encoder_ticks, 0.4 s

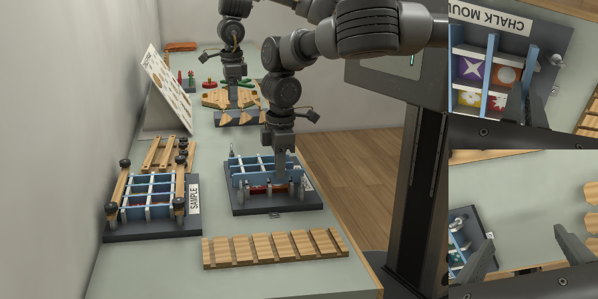R joints 117 46 -118 125 -73 11 6, 440 -310 923, 0 0 -100, -34 -94 0, 85. L joints 99 4 -110 98 -70 6 164, 482 39 837, 0 1 -100, 34 94 1, 7. Torso joints 664. Base. Camera 982 857 1304, -37 -85 -39, -91 41 -4
3383,2567,710,3466,1215,2176,2114,85,3174,2094,801,3162,1247,2119,3909,7,664,0,0,2048

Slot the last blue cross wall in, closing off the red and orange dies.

3383,2567,710,3466,1215,2176,2114,85,3162,2093,794,3155,1252,2108,3905,0,664,0,0,2048
